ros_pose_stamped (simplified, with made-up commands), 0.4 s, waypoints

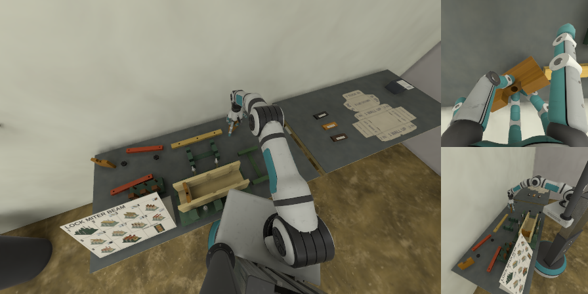R 697 310 97, 1 0 -100, 37 93 0, 14, tips 0 -13 146, 100 -32 140, 7 14 146, -8 14 145, -104 -34 136. Base. Camera 9 209 949, 48 14 -86, 29 -96 0
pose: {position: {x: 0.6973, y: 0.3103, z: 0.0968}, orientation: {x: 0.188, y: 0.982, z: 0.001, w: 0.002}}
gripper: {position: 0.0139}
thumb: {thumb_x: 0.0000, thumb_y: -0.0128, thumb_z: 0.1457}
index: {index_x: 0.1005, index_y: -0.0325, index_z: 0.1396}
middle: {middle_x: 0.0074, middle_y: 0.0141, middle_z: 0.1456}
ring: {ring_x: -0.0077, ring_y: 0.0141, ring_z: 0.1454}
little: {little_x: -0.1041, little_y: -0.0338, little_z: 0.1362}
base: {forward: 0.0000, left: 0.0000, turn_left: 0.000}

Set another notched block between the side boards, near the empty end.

pose: {position: {x: 0.6300, y: 0.2927, z: 0.1551}, orientation: {x: 0.095, y: 0.995, z: 0.012, w: -0.002}}
gripper: {position: 0.0000}
thumb: {thumb_x: 0.0000, thumb_y: 0.0158, thumb_z: 0.1235}
index: {index_x: 0.0996, index_y: -0.0324, index_z: 0.1396}
middle: {middle_x: -0.0035, middle_y: -0.0099, middle_z: 0.1286}
ring: {ring_x: 0.0043, ring_y: -0.0090, ring_z: 0.1293}
little: {little_x: -0.0934, little_y: -0.0306, little_z: 0.1426}
